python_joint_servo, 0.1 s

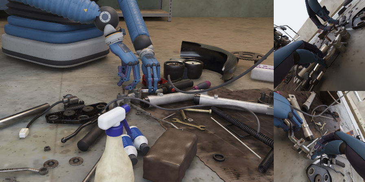R joints 43 38 -44 79 23 -49 39, 744 -354 94, -14 0 -99, 99 -4 -14, 23, tips 15 22 144, 24 60 142, 7 61 142, -8 32 70. L joints 49 -3 -55 44 -5 -1 27, 778 -216 34, 33 -30 -90, -66 60 -44, 19, tips 15 -24 145, 23 -58 142, 7 -58 143, -9 -35 58. Torso joints 74. Camera 1291 -1135 442, -50 79 -37, 84 54 3
right.servo_j([0.742, 0.655, -0.770, 1.386, 0.407, -0.854, 0.676])
right.gripper.move(0.023)
right.move_thumb(0.015, 0.022, 0.144)
right.move_index(0.024, 0.060, 0.142)
right.move_middle(0.007, 0.061, 0.142)
right.move_ring(-0.008, 0.032, 0.070)
left.servo_j([0.856, -0.056, -0.960, 0.767, -0.091, -0.011, 0.475])
left.gripper.move(0.019)
left.move_thumb(0.015, -0.024, 0.145)
left.move_index(0.023, -0.058, 0.142)
left.move_middle(0.007, -0.058, 0.143)
left.move_ring(-0.009, -0.035, 0.058)
torso.move(0.074)

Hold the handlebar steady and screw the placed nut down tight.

right.servo_j([0.833, 0.730, -0.920, 1.351, 0.740, -0.688, 0.234])
right.gripper.move(0.024)
right.move_index(0.024, 0.061, 0.142)
right.move_middle(0.007, 0.060, 0.142)
left.servo_j([0.856, -0.055, -0.962, 0.769, -0.091, -0.012, 0.475])
left.gripper.move(0.004)
left.move_thumb(0.018, -0.052, 0.143)
left.move_index(0.021, -0.043, 0.136)
left.move_middle(0.006, -0.045, 0.137)
left.move_ring(-0.009, -0.036, 0.058)
